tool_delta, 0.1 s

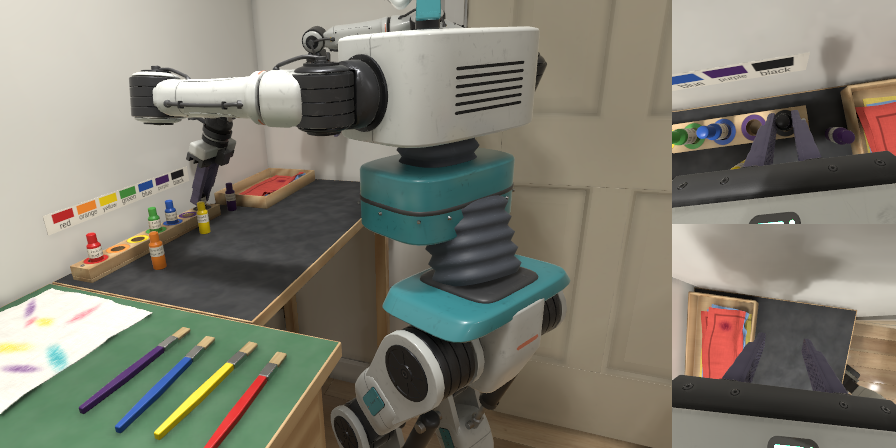R -42 220 1409, 5 98 20, 92 4 -40, 60. L -372 338 1172, -40 90 17, 40 0 92, 25. Base. Camera 397, -2 34 94, 100 5 0

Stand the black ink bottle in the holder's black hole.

R500500500 L497500505500500500498 B500500500
